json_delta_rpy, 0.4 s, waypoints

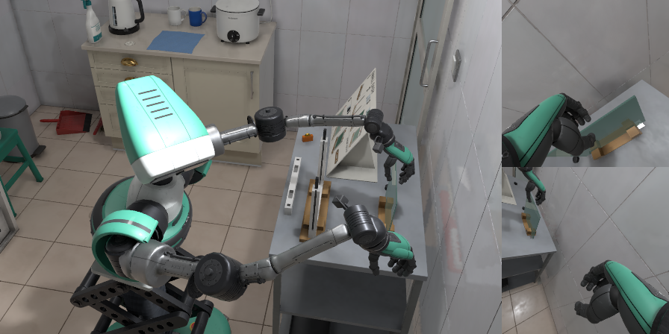R 700 -182 1118, 0 0 -100, 80 60 0, 30, tips 15 25 125, 21 69 125, 4 69 126, -13 70 121, -27 72 109. L 747 338 976, -4 0 -100, -100 -1 4, 22, tips 15 -27 124, 21 -64 126, 4 -65 125, -12 -65 122, -28 -67 109. Base. Camera 581 -1043 2049, -17 77 -61, 98 21 -1

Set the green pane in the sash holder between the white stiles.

{"right": {"position": {"x": 0.1, "y": -0.1, "z": 0.0}, "grip": 0.30, "thumb": {"thumb_x": 0.0, "thumb_y": 0.1, "thumb_z": 0.0}, "index": {"index_x": -0.2, "index_y": -0.2, "index_z": 0.5}, "middle": {"middle_x": 0.0, "middle_y": -0.4, "middle_z": -0.2}, "ring": {"ring_x": 0.0, "ring_y": -1.3, "ring_z": 0.2}, "little": {"little_x": 0.1, "little_y": -0.1, "little_z": -0.1}}, "left": {"position": {"x": -2.8, "y": 2.8, "z": -56.2}, "rotation": {"roll": -0.4, "pitch": -0.2, "yaw": 0.1}, "grip": 0.09, "thumb": {"thumb_x": 0.1, "thumb_y": -5.4, "thumb_z": 1.0}, "index": {"index_x": 0.0, "index_y": 9.8, "index_z": 0.1}, "middle": {"middle_x": 0.0, "middle_y": 8.2, "middle_z": 0.1}, "ring": {"ring_x": 0.0, "ring_y": 8.2, "ring_z": 0.1}, "little": {"little_x": -0.1, "little_y": 8.3, "little_z": 0.0}}, "base": {"forward": 0.0, "left": 0.5, "turn_left": 0.0}}
